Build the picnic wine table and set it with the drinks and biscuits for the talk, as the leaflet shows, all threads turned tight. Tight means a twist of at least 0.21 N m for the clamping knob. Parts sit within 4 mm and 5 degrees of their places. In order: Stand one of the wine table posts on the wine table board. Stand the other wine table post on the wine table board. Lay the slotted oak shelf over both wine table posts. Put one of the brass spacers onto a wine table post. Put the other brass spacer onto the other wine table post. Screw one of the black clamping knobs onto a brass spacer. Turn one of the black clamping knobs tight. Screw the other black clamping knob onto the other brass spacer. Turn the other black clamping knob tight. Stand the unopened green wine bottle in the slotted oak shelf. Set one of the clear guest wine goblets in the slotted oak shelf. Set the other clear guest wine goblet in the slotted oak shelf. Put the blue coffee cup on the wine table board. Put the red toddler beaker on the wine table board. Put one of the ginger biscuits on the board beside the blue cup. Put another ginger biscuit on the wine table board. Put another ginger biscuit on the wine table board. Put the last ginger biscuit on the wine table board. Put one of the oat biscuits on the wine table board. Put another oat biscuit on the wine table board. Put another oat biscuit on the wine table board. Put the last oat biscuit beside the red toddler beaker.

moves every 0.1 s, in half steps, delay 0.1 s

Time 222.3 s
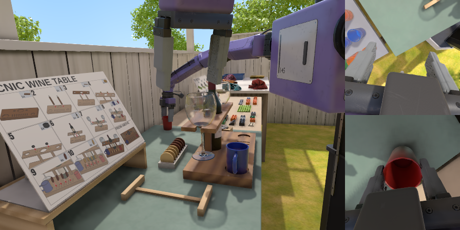C514 R487585568493600495442500582056e557495533 L506510340490598519588500548084e574483282

hold
R500500500500500500497
R500486500
R500460500
R499426498500498500500
R500396496
R502388495e536452521
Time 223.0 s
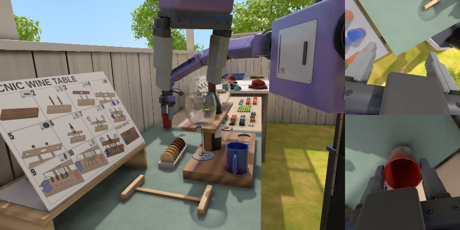C514 R487578568493600495442500581056e560489535 L505510340490598519588500548084e574483282

R502400499
R502430504500502500500
R500462504
hold
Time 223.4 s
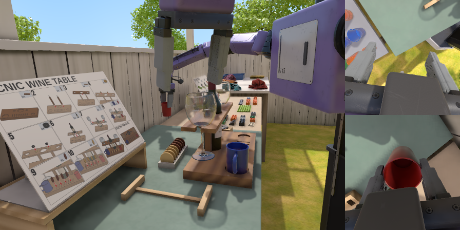C514 R487562568492600495442500581056e565484537 L506510340490598519588500548084e574484282

hold
hold
hold
B499500498
B498500490
